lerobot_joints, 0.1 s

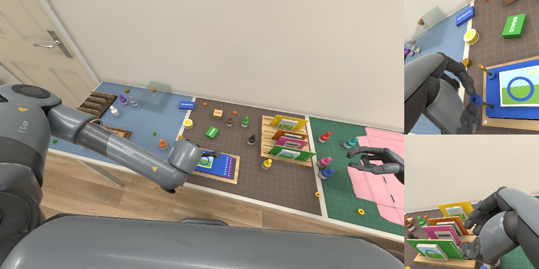R joints -27 37 44 101 108 -73 -3, 376 -499 159, 24 81 -54, 97 -24 8, 21, tips 16 28 124, 25 66 124, 6 66 125, -13 40 67. L joints 68 53 -106 139 29 -92 132, 379 79 83, -10 1 -100, -93 -35 9, 4, tips 17 -31 108, 25 -58 109, 6 -44 66, -13 -42 58. Torso joints 698. Base. Head 4 56. Camera 121 4 640, 56 4 -83, 7 -100 0
{"right_j1.pos": -26.6, "right_j2.pos": 36.8, "right_j3.pos": 43.5, "right_j4.pos": 101.4, "right_j5.pos": 107.8, "right_j6.pos": -73.3, "right_j7.pos": -3.2, "right_grip.pos": 22, "right_thumb_x.pos": 16.4, "right_thumb_y.pos": 28.4, "right_thumb_z.pos": 123.8, "right_index_x.pos": 25.2, "right_index_y.pos": 65.7, "right_index_z.pos": 124.5, "right_middle_x.pos": 5.6, "right_middle_y.pos": 65.7, "right_middle_z.pos": 124.7, "right_ring_x.pos": -13.1, "right_ring_y.pos": 40.2, "right_ring_z.pos": 66.7, "left_j1.pos": 68.5, "left_j2.pos": 52.7, "left_j3.pos": -105.7, "left_j4.pos": 139.1, "left_j5.pos": 28.7, "left_j6.pos": -92.1, "left_j7.pos": 131.7, "left_grip.pos": 4, "left_thumb_x.pos": 17.0, "left_thumb_y.pos": -30.8, "left_thumb_z.pos": 107.9, "left_index_x.pos": 25.0, "left_index_y.pos": -58.4, "left_index_z.pos": 108.7, "left_middle_x.pos": 5.6, "left_middle_y.pos": -44.2, "left_middle_z.pos": 65.6, "left_ring_x.pos": -13.5, "left_ring_y.pos": -42.4, "left_ring_z.pos": 58.2, "t1.pos": 697.5, "forward.pos": 0.0, "left.pos": 0.0, "turn_left.pos": 0.0, "pan.pos": 3.9, "tilt.pos": 56.0}

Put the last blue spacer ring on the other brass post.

{"right_j1.pos": -26.6, "right_j2.pos": 36.8, "right_j3.pos": 43.5, "right_j4.pos": 101.3, "right_j5.pos": 107.8, "right_j6.pos": -73.3, "right_j7.pos": -3.3, "right_grip.pos": 22, "right_thumb_x.pos": 16.5, "right_thumb_y.pos": 28.3, "right_thumb_z.pos": 123.8, "right_index_x.pos": 25.5, "right_index_y.pos": 66.4, "right_index_z.pos": 124.4, "right_middle_x.pos": 5.6, "right_middle_y.pos": 65.7, "right_middle_z.pos": 124.9, "right_ring_x.pos": -13.1, "right_ring_y.pos": 40.2, "right_ring_z.pos": 66.8, "left_j1.pos": 67.7, "left_j2.pos": 52.0, "left_j3.pos": -106.2, "left_j4.pos": 138.0, "left_j5.pos": 27.9, "left_j6.pos": -91.6, "left_j7.pos": 131.8, "left_grip.pos": 0, "left_thumb_x.pos": 17.8, "left_thumb_y.pos": -34.2, "left_thumb_z.pos": 106.2, "left_index_x.pos": 25.0, "left_index_y.pos": -54.7, "left_index_z.pos": 106.8, "left_middle_x.pos": 5.6, "left_middle_y.pos": -44.2, "left_middle_z.pos": 65.5, "left_ring_x.pos": -13.4, "left_ring_y.pos": -42.4, "left_ring_z.pos": 58.2, "t1.pos": 697.5, "forward.pos": 0.0, "left.pos": 0.0, "turn_left.pos": 0.0, "pan.pos": 3.9, "tilt.pos": 55.9}
